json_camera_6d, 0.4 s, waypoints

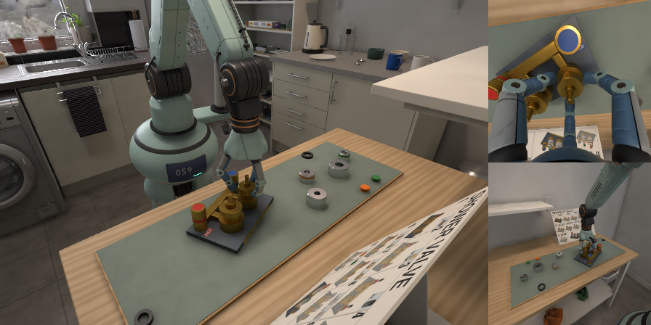R 6 55 665, 3 86 52, 100 -4 1, 50, tips 0 -33 146, 29 17 146, -28 17 146. Base. Camera 469, -2 -86 -51
{"arm": {"position": [0.006, 0.055, 0.665], "rotation": [-0.029, -0.516, 0.856, 0.999, -0.036, 0.011], "gripper": 0.050, "thumb": [0.000, -0.033, 0.146], "index": [0.029, 0.017, 0.146], "middle": [-0.028, 0.017, 0.146]}, "base": [0.000, 0.000, 0.000]}

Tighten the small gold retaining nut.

{"arm": {"position": [0.006, 0.055, 0.665], "rotation": [-0.832, -0.272, 0.483, 0.554, -0.440, 0.707], "gripper": 0.050, "thumb": [0.000, -0.033, 0.146], "index": [0.028, 0.017, 0.146], "middle": [-0.028, 0.017, 0.146]}, "base": [0.000, 0.000, 0.000]}
